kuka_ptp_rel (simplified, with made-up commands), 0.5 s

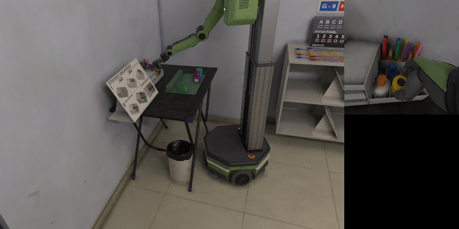R joints 26 15 40 -28 50, 610 -342 763, 22 22 -95, 70 -71 0, 40, tips 14 18 124, 24 73 125, 6 74 125, -10 43 56. Torso joints 818. Base. Camera 497 1716 1628, 0 -85 -53, -100 4 -6

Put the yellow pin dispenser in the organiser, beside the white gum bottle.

PTP_REL {A1 0.16, A2 -0.03, A3 -0.38, A4 0.22, A5 -0.05}
GRIP(47.3)
SET_thumb({thumb_x -1.6, thumb_y -26.1, thumb_z 5.1})
SET_index({index_x 1.0, index_y 15.7, index_z 2.9})
SET_middle({middle_x 0.2, middle_y 15.9, middle_z 3.3})
